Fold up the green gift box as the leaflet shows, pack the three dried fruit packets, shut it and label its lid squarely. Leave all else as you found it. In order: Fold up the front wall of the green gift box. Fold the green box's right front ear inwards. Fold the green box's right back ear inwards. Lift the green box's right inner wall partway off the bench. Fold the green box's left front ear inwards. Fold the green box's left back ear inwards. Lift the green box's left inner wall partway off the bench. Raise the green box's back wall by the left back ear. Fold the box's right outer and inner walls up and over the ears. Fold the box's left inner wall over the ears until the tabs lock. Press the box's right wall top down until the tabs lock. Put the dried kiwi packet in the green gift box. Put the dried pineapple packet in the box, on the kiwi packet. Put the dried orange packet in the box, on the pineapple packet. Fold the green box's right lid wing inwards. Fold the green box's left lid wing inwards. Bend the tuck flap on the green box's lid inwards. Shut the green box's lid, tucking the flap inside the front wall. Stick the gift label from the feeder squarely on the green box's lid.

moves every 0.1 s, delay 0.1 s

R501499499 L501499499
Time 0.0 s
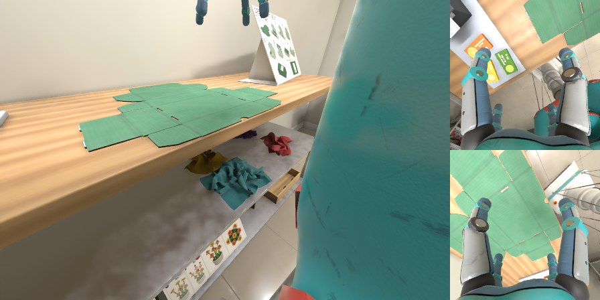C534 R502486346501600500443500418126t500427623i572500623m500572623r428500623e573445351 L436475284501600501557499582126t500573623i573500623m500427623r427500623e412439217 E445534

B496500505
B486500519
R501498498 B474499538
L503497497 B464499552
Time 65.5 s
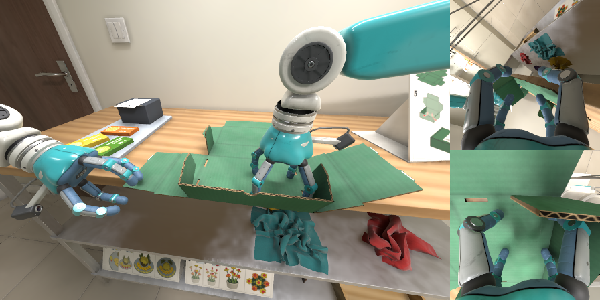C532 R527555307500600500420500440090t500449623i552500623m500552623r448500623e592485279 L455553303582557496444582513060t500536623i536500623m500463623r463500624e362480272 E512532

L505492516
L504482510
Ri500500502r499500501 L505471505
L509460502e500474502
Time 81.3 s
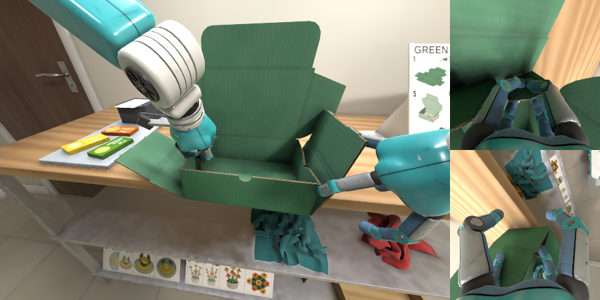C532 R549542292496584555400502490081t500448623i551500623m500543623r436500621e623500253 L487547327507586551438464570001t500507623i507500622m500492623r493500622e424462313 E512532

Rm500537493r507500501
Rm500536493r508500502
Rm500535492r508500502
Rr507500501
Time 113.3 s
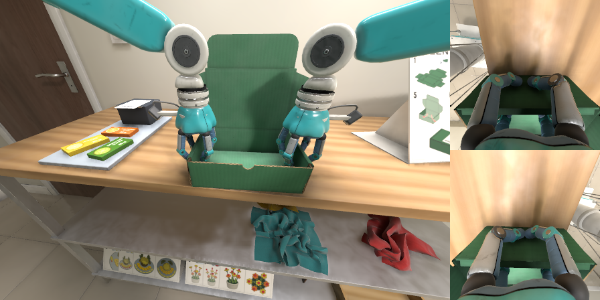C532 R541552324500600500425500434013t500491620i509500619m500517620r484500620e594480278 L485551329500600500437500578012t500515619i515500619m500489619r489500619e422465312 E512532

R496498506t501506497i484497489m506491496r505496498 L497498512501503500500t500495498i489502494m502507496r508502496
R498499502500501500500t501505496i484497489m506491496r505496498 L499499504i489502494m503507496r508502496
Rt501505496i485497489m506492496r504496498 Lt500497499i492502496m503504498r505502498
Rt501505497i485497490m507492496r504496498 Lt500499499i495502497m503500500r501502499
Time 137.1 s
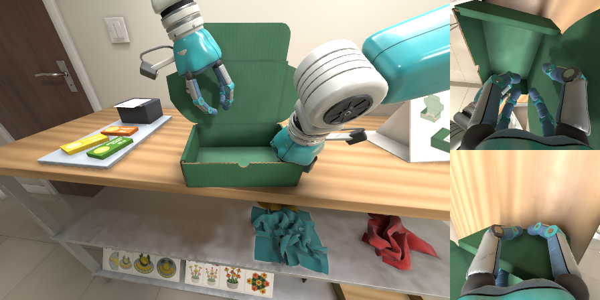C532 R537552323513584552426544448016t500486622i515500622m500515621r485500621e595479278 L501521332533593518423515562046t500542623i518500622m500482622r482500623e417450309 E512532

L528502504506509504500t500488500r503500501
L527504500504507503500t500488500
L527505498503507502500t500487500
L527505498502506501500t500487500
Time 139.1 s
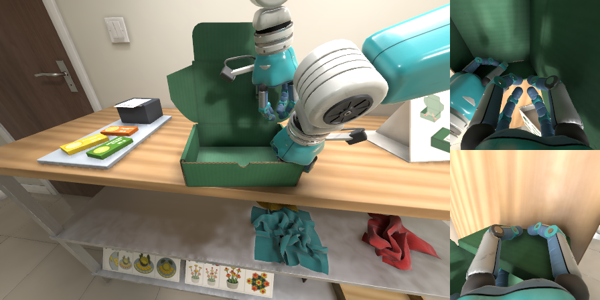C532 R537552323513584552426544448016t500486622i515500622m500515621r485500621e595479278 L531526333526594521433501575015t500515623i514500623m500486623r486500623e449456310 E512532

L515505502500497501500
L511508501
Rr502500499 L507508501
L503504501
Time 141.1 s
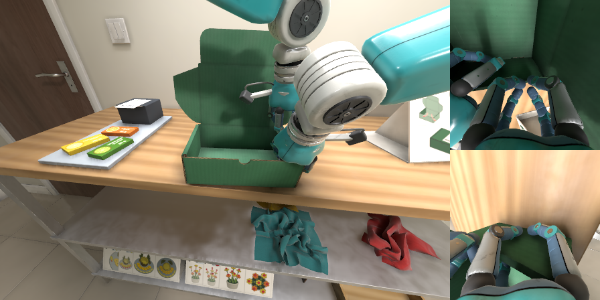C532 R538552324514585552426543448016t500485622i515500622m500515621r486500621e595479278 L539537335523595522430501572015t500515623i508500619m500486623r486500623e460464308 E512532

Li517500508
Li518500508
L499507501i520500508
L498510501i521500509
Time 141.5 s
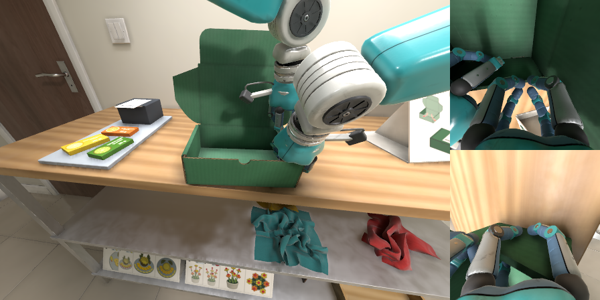C532 R538552324514585552426543448016t500485621i515500622m500515621r486500621e595479278 L539537335523595522430500572015t500515623i509500620m500486623r486500623e460464308 E512532

L498512501i522500509
L498513501i524500509
Li526500510
Li528500510
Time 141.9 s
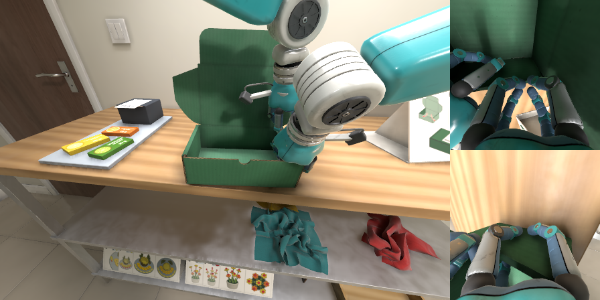C532 R538552324514584552426544449016t500485621i515500622m500515621r486500621e595479279 L539537335523595522430501572015t500515623i507500619m500486623r486500623e459465308 E512532

Li530500510
Li532500510
Li533500510
Rt500501500 Li534500510
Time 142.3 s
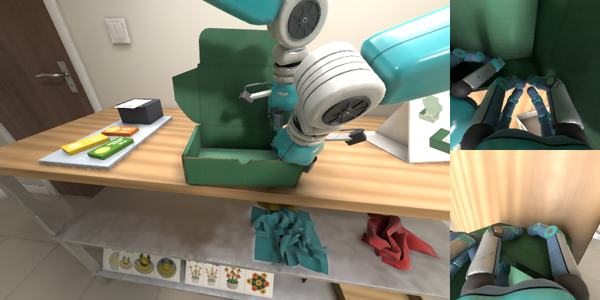C532 R538552324514585552426544449016t500485621i515500622m500515621r486500621e595479279 L539537335523595522430501572015t500515623i508500620m500486623r486500623e459465308 E512532

Li535500510
Li536500510
Li536500510
L498512501i537500509
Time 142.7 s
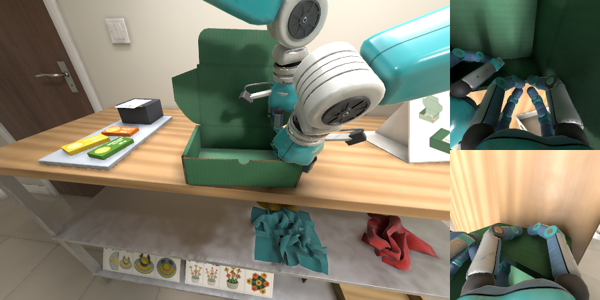C532 R538552324514584552426544449016t500485622i515500622m500515621r486500621e595479279 L539537335523595522430501572015t500515623i509500620m500486623r486500623e459465308 E512532

R499500499 L497513501i538500509
R499501499 L496514501
Li538500509
Ri496499498 Li539500509
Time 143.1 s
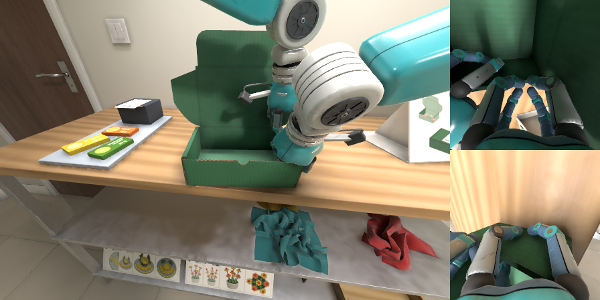C532 R538553324514584552426544449016t500485622i515500622m500515621r485500621e595479279 L539537335524595522430501572015t500515623i509500620m500486623r486500623e459465308 E512532

Ri496499498r501499500 Li540500509
Ri496499498r501499500
Ri496499498r502499499 Li541500509
Ri496499498r502499499
Ri496499498r502499499 Li541500509
Ri496499498r502499499
Ri497499499r501499500 Li542500509
R499498496i499500500
R499494493t500499500i501500500m500501500r499500500
Rt500498500i502500500m500502500r498500500 L497514500i543500509
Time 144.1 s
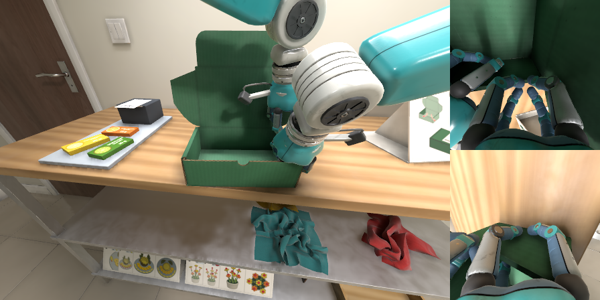C532 R538552324514584552426544449016t500485622i515500622m500515621r485500622e595479279 L539537335524595522430501572015t500515623i510500620m500486623r486500623e459465308 E512532

Rt500496500i503500499m500504500r497500499
R499499496t500495500i504500500m500505501r496500500
Rt500493501i508500501m500510502r493500501 Li543500508
Rt500494501i507500501m500512502r493500502
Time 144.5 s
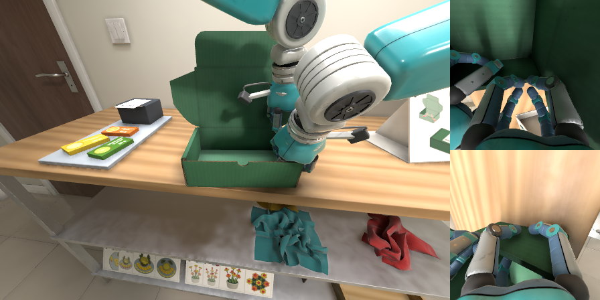C532 R538551323514585552426543449024t500480622i519500622m500518621r481500621e595478278 L539537335524595522430501572015t500515623i510500620m500486623r486500623e459464308 E512532

R499500496t500495501m500512502 L498513500i544500508
Rm500510501r497500501 L499507500
Rm500507501 L499499499
Ri501500500r499500500 L498492499
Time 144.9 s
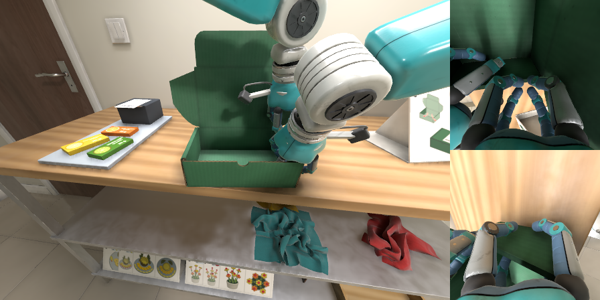C532 R537551322514585551426543449042t500475623i525500623m500530623r476500623e595478278 L539536335523595522430501572015t500515623i517500622m500486623r486500623e459464308 E512532

Rr499500500 L498487499i532500504
Rm500497500 L496482500i523500502
Rm500496500 L497477501i482500498
Rm500495500 L498484500t500501500i469500496e497488499
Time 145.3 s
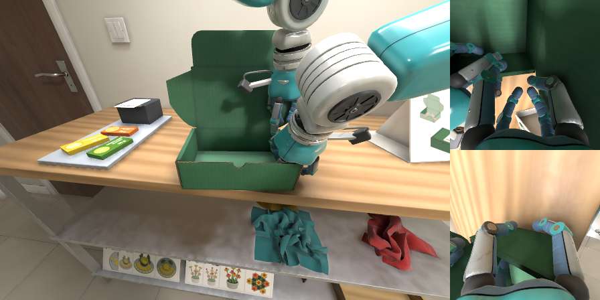C532 R537551322513584552426543448043t500474623i525500623m500531624r475500623e595478278 L538530335523595522430500572015t500514623i549500628m500486623r486500623e457460308 E512532

Rm500496499 Li471500495
Rm500497499 Li483500496
Rm500498499
R499498499t500499500i501500500r499500500 L497498499t500504500i500500499m500496500r496500500
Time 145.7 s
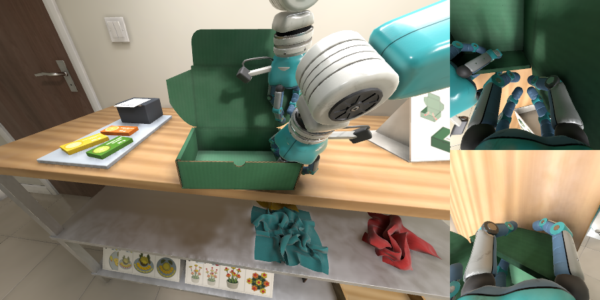C532 R537550322513584552426543448039t500474623i526500623m500526623r474500623e595478278 L537527335523595522430500572015t500515623i517500624m500486623r486500623e457458308 E512532

R497491497m500500501 L480492495t500514500i510500499m500487500r487500500
R495481494m500501500 L460486491500501501500t500522499i519500499m500480500r480500500
R496470491 L448486489499502502500t500526499i525500500m500475500r474500500
R498463488 L445491488499503503500t500525500i528500500m500473500r472500500
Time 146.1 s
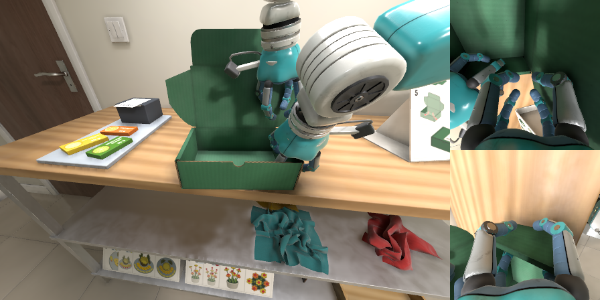C532 R536545320513584552426543448040t500473623i526500623m500526623r474500623e596473278 L526524333522595522431499572047t500532623i528500623m500472623r472500623e442452310 E512532

R498465487499503502500 L446494489499503503500m500480500e453486500
R495470487498508505500 L446495489498503504500e454486496
R489479488497520512500 L446494489498503504500e454488493
R484488487495531520500 L446494490498503504500e452490490
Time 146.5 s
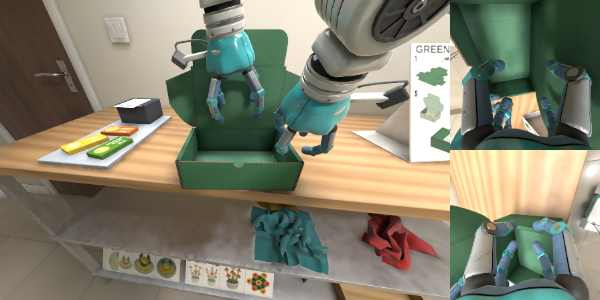C532 R534531315513586550419538455040t500473623i526500623m500527623r474500623e596468278 L502521329518596519434497575090t500552623i551500623m500449623r449500623e421446309 E512532

R481493487493538522500 L447495493499504503500
R480494487492540521500 L447497495498504504500i501500500m500499500
R479494487491541519500 L446499501498504504500
R480494487491542518500e488514503 L446500506498504504500
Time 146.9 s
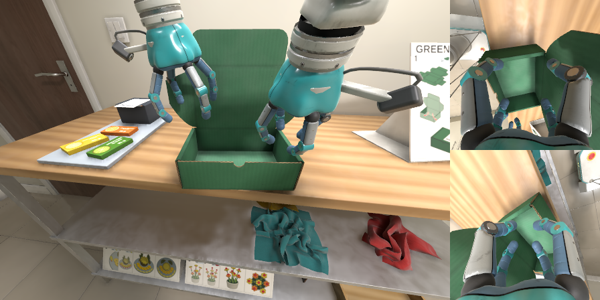C532 R526529309508594534400506506040t500473623i526500623m500527623r474500623e592475279 L478520327514598516439496579091t500553623i552500623m500448623r448500623e400444303 E512532

R481495487491541516500e487511503 L447502511498505505500
R482497488491539513500 L448504514498505505500
R486504492492531509500 L448505515497505505500
R489513497494521506500 L447504516497505505500e476502483
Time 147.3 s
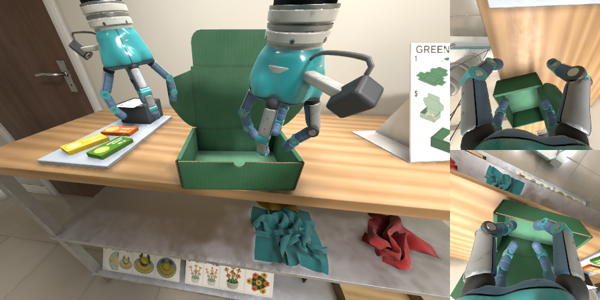C532 R517528304502598518422490562040t500473623i526500623m500527623r474500623e587481281 L455522332509599512445494583091t500553623i552500623m500448623r448500623e386446295 E512532

R494521500497511503500 L447504516498505504500e480502484
R497527503 L448503516498505504500e482503485
R497529504 L448504515497505505500
R498529504 L450504515497505504500
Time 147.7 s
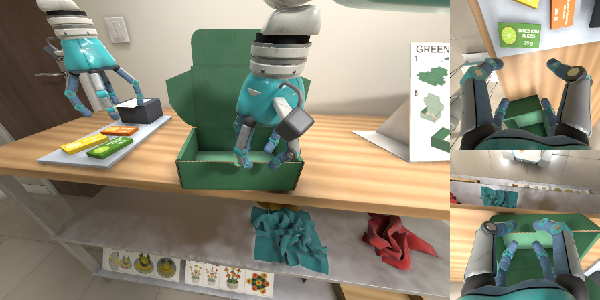C532 R515538304501599513432490573040t500473623i526500623m500527623r474500623e585488280 L432524340504600508452495588091t500553623i552500623m500448623r448500623e378448288 E512532

R499518503 L467502509499503503500
R500506500
L499498500
hold
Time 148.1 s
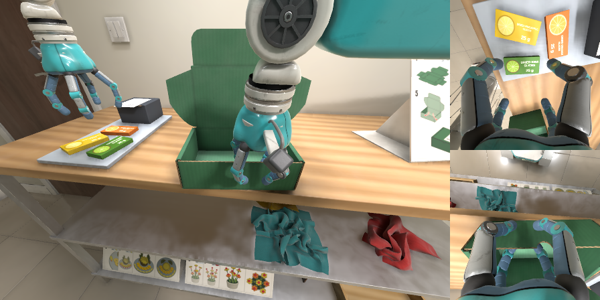C532 R515545306500599514432490573040t500473623i526500623m500527623r474500623e584491279 L420525343501600506456495589091t500553623i552500623m500448623r448500623e376449287 E512532

Rt500504500i497500500m500498501r503500500 L500502499
Rt500505500i495500500m500496501r505500500 L502521498
Rt500505500i495500500m500496500r505500500 L503542497500499500500
Rt500505500i495500500m500494500r505500500 L502550497500498500500e507519513
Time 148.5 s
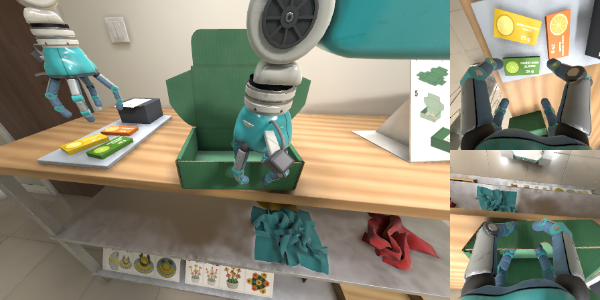C532 R515545306500599514432490573034t500477623i523500623m500525624r477500623e584491279 L421532343501600506456495589091t500553623i552500623m500448623r448500623e377452289 E512532

Rt500505500i495500500m500494500r505500500 L501547497e508516512
Rt500505500i495500500m500495500r505500500 L501535497
Rt500505500i495500500m500494500r505500500 L501523498
Rt500505500i495500500m500494500r505500500 L500511499
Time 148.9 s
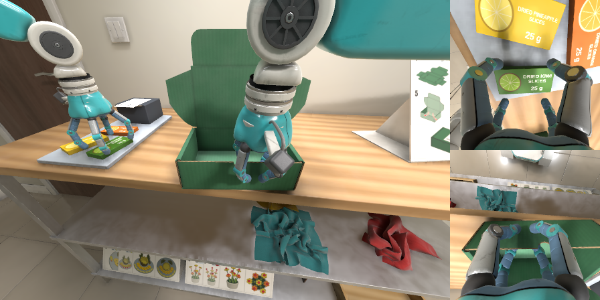C532 R515545305500599514432490573022t500483623i518500623m500519623r482500623e584491279 L422550342501600506454495589091t500553623i552500623m500448623r448500623e380459293 E512532

Rt500505500i495500500m500494500r505500500
Rt500505500i494500500m500494500r506500500
Rt500505500i494500500m500494500r506500500
Rt500505500i494500500m500493500r506500500
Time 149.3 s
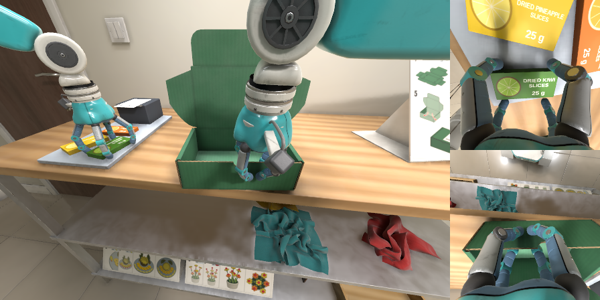C532 R515545306500599514432490573009t500490623i512500624m500512624r488500624e584491279 L422551342501600505454496589091t500553623i552500623m500448623r448500623e380459293 E512532

Rt500502500i494500499m500493499r502500499 Lm500499501
Ri497500499m500496498r503500498
Rt500508496i490500494m500488493r512500494
R500499501500501500500t500514491i481500488m500480487r520500488
R501499502500502500500t500518488i476500483m500474482r525500483 Lm500498501
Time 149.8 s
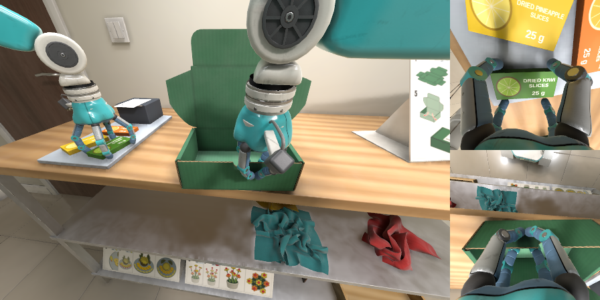C532 R515545306500599514432490573004t500492624i508500623m500509624r491500623e584491279 L422551342501600505454496589091t500553623i552500623m500448623r448500623e380459293 E512532

R502498504500503500500i476500483m500475482
R503498506500504500500
R503498506501504500500r523500484
R503499506501504500500m500476483
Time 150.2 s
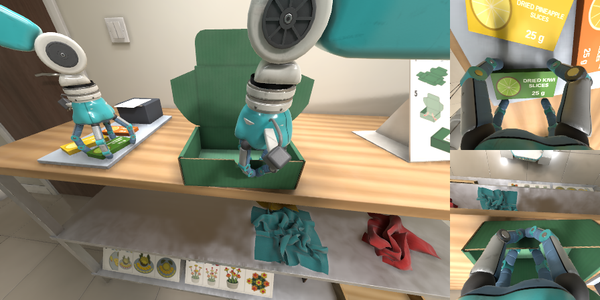C532 R516545308501599513436490576001t500493623i508500623m500508623r492500623e584491279 L422551342501600505454496589091t500553623i552500623m500448623r448500623e380459293 E512532

R502499505500504500500
R501499503
Lm500497501
hold
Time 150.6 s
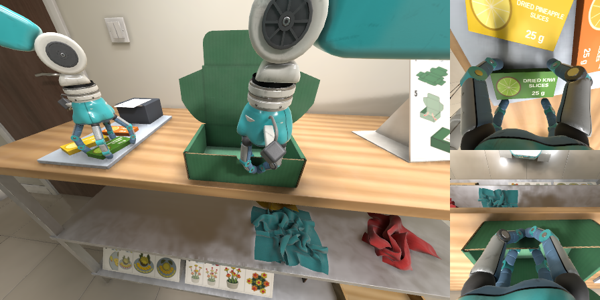C532 R517545309501599513439490579001t500493623i508500623m500508623r492500623e584491279 L422551342501600505454496589091t500553623i552500623m500448623r448500623e380459293 E512532

R500498500
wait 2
R500499500
Rt500509495i486500492m500486492r513500493 Lt500492500i492500500m500506500r507500500
Rt500501499i499500499m500499499r501500499 L499500499t500488500i488500500m500511500r512500500
Rt500499500i501500500m500501500r499500500 Lt500489500i488500500m500512500r512500500
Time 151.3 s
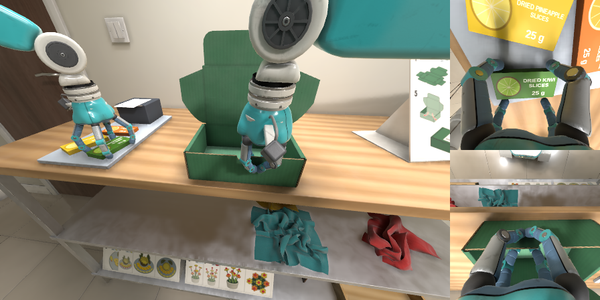C532 R517545310501599514439490578003t500492623i508500623m500509624r491500623e584490279 L422551342501600505454496589082t500546623i547500623m500450623r453500623e380459293 E512532

Rt500498500i503500500m500502500r498500500 L499499500i495500500m500512500r505500500
Rt500497500i503500500m500503500r497500500 Lt500503500i499500500m500501500r501500500
Rt500493499i507500499m500507499r493500499 Lt500496499i493500499m500506500r508500499
Rt500484499i516500499m500517498r484500499 Lt500490499i486500498m500513499r515500498
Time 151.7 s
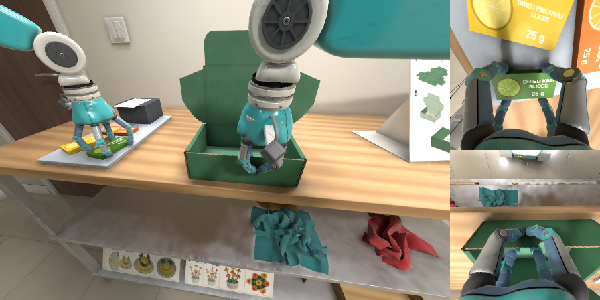C532 R517545310502599514439490578011t500488623i512500623m500512624r487500623e584490279 L422551342501600506454496589076t500544623i543500623m500454623r456500623e380459293 E512532

Rt500480500i522500500m500522499r478500500 Lt500486498i482500497m500518498r519500497
R500499499500501500500t500478500i523500500m500522500r478500500 Lt500488498m500518497r519500496
Rr485500500
Ri508500500
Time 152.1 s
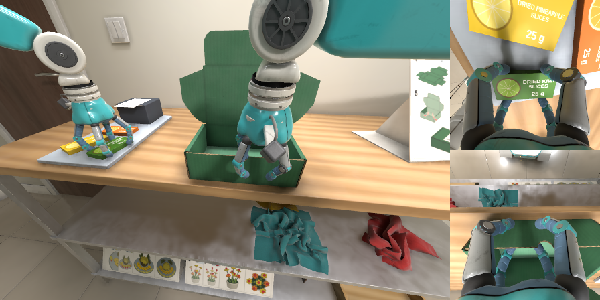C532 R517545310502599514439490579058t500464623i536500623m500535623r464500623e584491279 L422551342501600506454495589072t500542623i541500623m500456623r457500623e380459293 E512532

Rr497500500
L500491500
L500473500
R500489499 L503457499500497500500
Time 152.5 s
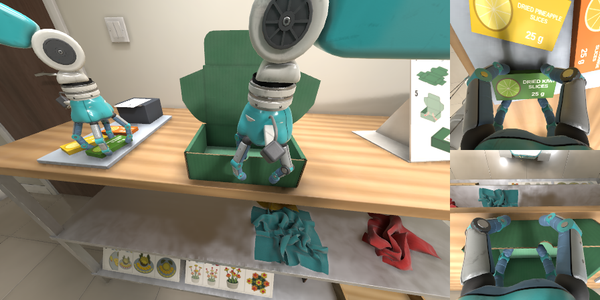C532 R517545309502599513439490579064t500461623i538500623m500538623r462500623e584491279 L422546342501600506454495589072t500542623i541500623m500456623r457500623e379457292 E512532

R500468497 L506451497500491499500
R501458496501498500500 L514459496499480499500
R506466497501496501500 L525476494498465498500e511487506
R517478500501491504500 L534489492498455498500e517490512
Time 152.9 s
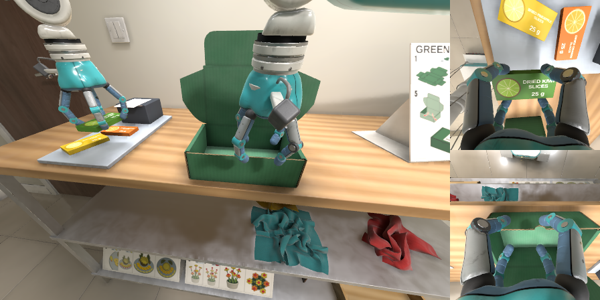C532 R518531309501599515437489577064t500461623i538500623m500538623r462500623e587484280 L428530341501600505429497570072t500542623i541500623m500456623r457500623e380450291 E512532

R531485503502484508500 L537493492498450498500e520494515
R544489504504477510500 L537494491498449498500e521495515
R554489505507471513500 L536494491498449499500e522495515
R560489506510468514500 L536494491498450499500i484501497m499516498r517501497e524496515
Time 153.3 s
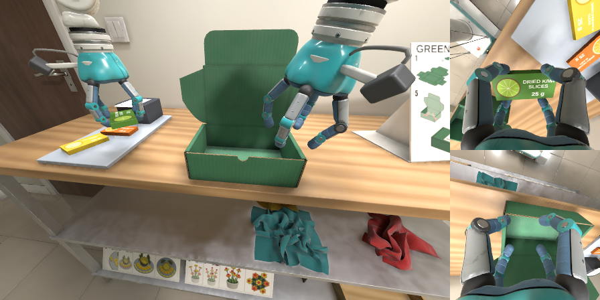C532 R535526311480596517419474552064t500461623i538500623m500538623r462500623e610484269 L444528337500600502400500502072t500542623i541500623m500456623r457500623e389447297 E512532

R561489506513468513500 L537495491499452499500i484501497m499516498r517501497e524494513
R559489505515470513500 L539496492499459499500i484501497m499516498r518501497e529495514
R558489506517471512500 L544498492499470499500i484501497m499516498r518501497
R552490506517475510500 L550499493499481500500i484501497m499516498r518501497
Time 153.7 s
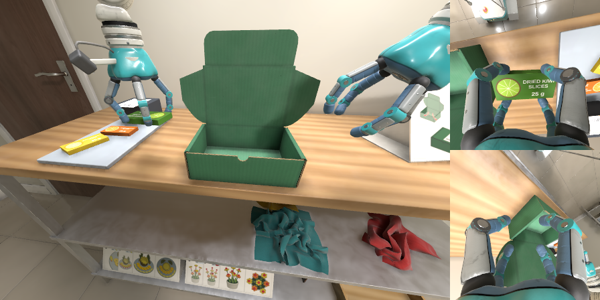C532 R561521314453585522413451504064t500461623i538500623m500538623r462500623e632485247 L461527333500600500416500445072t500542623i541500623m500456623r457500623e401445303 E512532

R530493503511485506500 L557501494500490500500i484501497m499516498r518501497
R509497500 L562502495i484502497m499516498r518502497e554503515
R500499500501499500500 L563503494i484502497m499516498r518502497
L564503493i484502497m499516498r518502497
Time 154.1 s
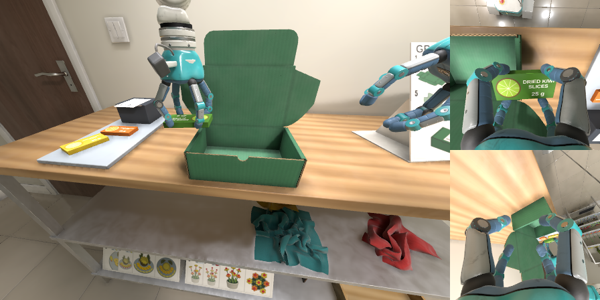C532 R569520314445580523416447487064t500461623i538500623m500538623r462500623e635486240 L488529331500600500422500438072t500542623i541500623m500456623r457500623e424447310 E512532

L562505493i484502497m499516498r518502497
L554509495i484502497m499516498r518502497e551515500
L536520496i484502497m499516498r518502497e538517499
L519530497i484502497m499516498r518502497e524521500
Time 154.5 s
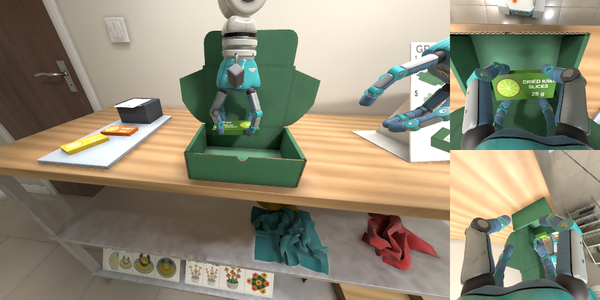C532 R569520315445580523416447487064t500461623i538500623m500538623r462500623e635487241 L510534328499600500422499438072t500542623i541500623m500456623r457500623e445454310 E512532

L506538499i484502497m499516498r518502497e513524501
R499499499 L501540500i484502497m499516498r518502497
L499532499i484502497m499516498r518502497
L499520499i484502497m498516498r518502497
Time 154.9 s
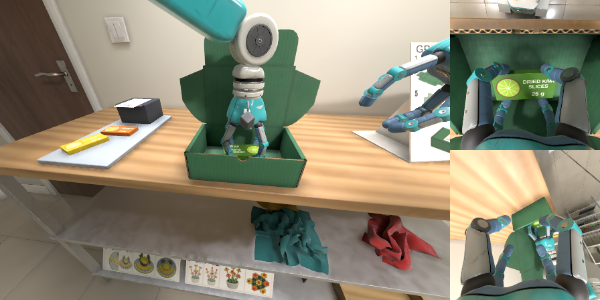C532 R569520315445580523416447487064t500461623i538500623m500538623r462500623e635487241 L512551328500600500422500438072t500542623i541500623m500456623r457500623e450464310 E512532

L499509499i484502497m498516498r518502497
Li484502497m498516498r518502497
Li484502497m498517497r518502497
Li484502497m498517497r518502497
Lt500492499i489502498m499512498r513502498
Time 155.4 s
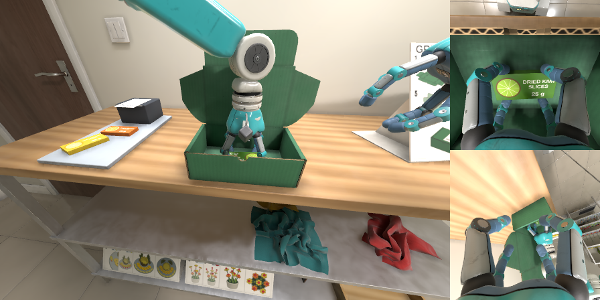C532 R569520315445580523416447487064t500461623i538500623m500538623r462500623e635487241 L512553328500600500422500438072t500542623i541500623m500456623r457500623e450466311 E512532

Lt500498500i497501500m500503500r504501500
Lt500501500i501500500m500499500r499500500
Lt500502500i502500500m500498500r498500500
Lt500503500i503500500m500497500r497500500
L500499499t500504500i505500500m500496500r496500500
Lt500510500i511500500m500491500r491500500
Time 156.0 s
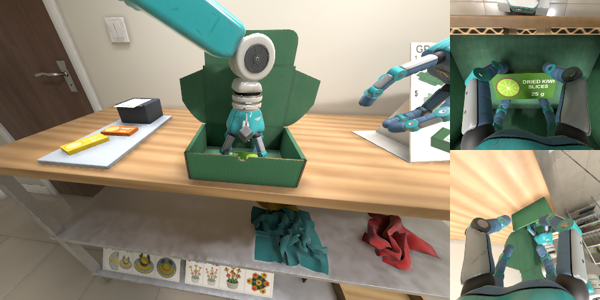C532 R569520315445580523416447487064t500461623i538500623m500538623r462500623e635487241 L512553328500600500422500438079t500545623i544500623m500453623r454500623e450466311 E512532

Lt500508500i509500500m500493500r493500500
Lt500504500i505500500m500497500r496500500
Lm500501500
L500492499
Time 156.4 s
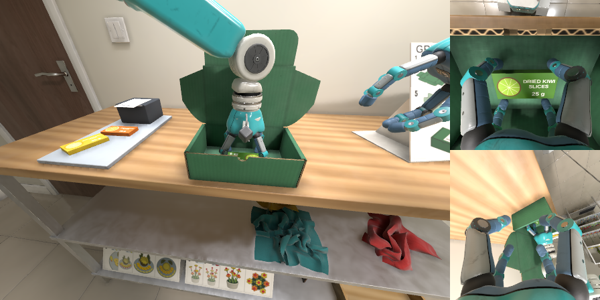C532 R569520315445580523416447487064t500461623i538500623m500538623r462500623e635487241 L512553328500600500422500438093t500553623i553500623m500446623r447500623e450466311 E512532

L500468499
L499446500e492466499
L495445499
L488457499
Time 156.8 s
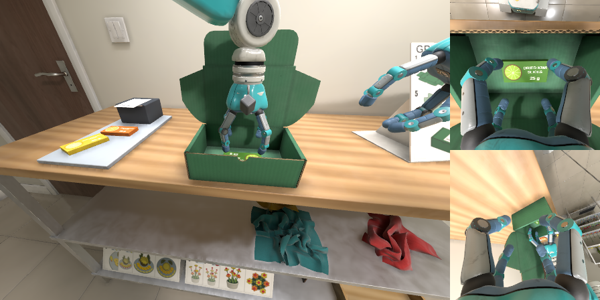C532 R569520315445580523416447487064t500461623i538500623m500538623r462500623e635487241 L511536328500600500421500438092t500553623i553500623m500447623r447500623e446455310 E512532

L472474502
L455486504
L443492504e449487498
L436494504e445488494
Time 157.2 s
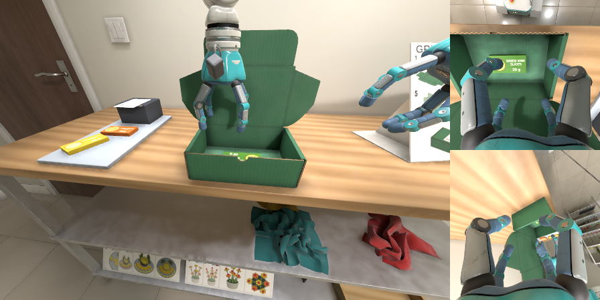C532 R569520315445580523416447487064t500461623i538500623m500538623r462500623e635487241 L494528330500600500421500438092t500553623i553500623m500447623r447500623e429448310 E512532

L435494504e443491490
L434495504500502501500e445493486
L436496505500507501500e448497483
L439497507500515500500e451501481
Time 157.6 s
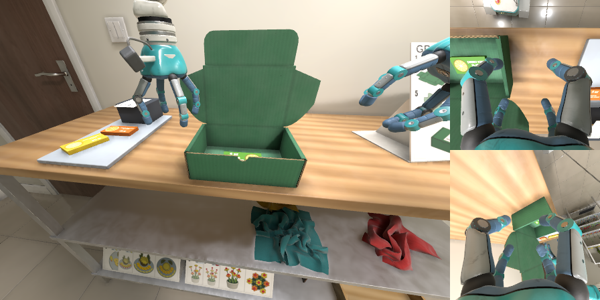C532 R569520315445580523416447487064t500461623i538500623m500538623r462500623e635486241 L465526333500600501419500442092t500553623i553500623m500447623r447500623e404444304 E512532

L442499508500527500500e456503480
L444501509501537501500
L446502510502545501500
L448502511501550502500
